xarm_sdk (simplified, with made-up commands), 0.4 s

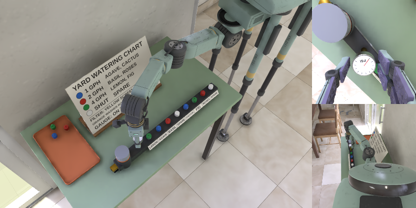R 865 230 124, 0 0 -100, -51 -86 0, 50. Base. Camera 1064 680 1160, -28 -45 -85, -85 53 0
arm.set_servo_cartesian([865.4, 229.6, 124.2, 180.0, 0.2, -30.5])
arm.set_gripper_position(357)
base.move(0.0, 0.0, 0.0)

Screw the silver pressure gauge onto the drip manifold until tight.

arm.set_servo_cartesian([865.4, 229.6, 125.2, 180.0, 0.2, 17.9])
